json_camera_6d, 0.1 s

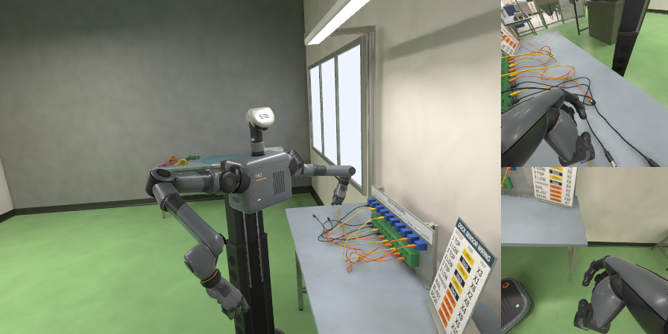R -61 456 1005, -1 81 59, 83 34 -44, 12, tips 18 26 107, 26 66 109, 6 44 75, -13 40 67. L 533 233 2013, -24 81 54, 20 -50 84, 12, tips 17 -27 108, 26 -66 109, 6 -44 75, -13 -40 67. Base. Camera 849, -9 -97 -22
{"right": {"position": [-0.061, 0.456, 1.005], "rotation": [0.555, -0.487, 0.674, 0.831, 0.338, -0.441], "gripper": 0.012, "thumb": [0.018, 0.026, 0.107], "index": [0.026, 0.066, 0.109], "middle": [0.006, 0.044, 0.075], "ring": [-0.013, 0.040, 0.067]}, "left": {"position": [0.533, 0.233, 2.013], "rotation": [-0.951, -0.308, 0.044, 0.202, -0.504, 0.840], "gripper": 0.012, "thumb": [0.017, -0.027, 0.108], "index": [0.026, -0.066, 0.109], "middle": [0.006, -0.044, 0.075], "ring": [-0.013, -0.040, 0.067]}, "base": [0.000, 0.000, 0.000]}

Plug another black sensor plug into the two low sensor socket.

{"right": {"position": [-0.061, 0.456, 1.005], "rotation": [0.555, -0.487, 0.674, 0.831, 0.338, -0.441], "gripper": 0.013, "thumb": [0.018, 0.026, 0.107], "index": [0.026, 0.067, 0.109], "middle": [0.006, 0.044, 0.074], "ring": [-0.013, 0.040, 0.068]}, "left": {"position": [0.531, 0.247, 2.031], "rotation": [-0.881, -0.372, 0.292, 0.453, -0.486, 0.747], "gripper": 0.012, "thumb": [0.017, -0.027, 0.108], "index": [0.026, -0.066, 0.109], "middle": [0.006, -0.044, 0.075], "ring": [-0.013, -0.040, 0.067]}, "base": [0.000, 0.000, 0.000]}
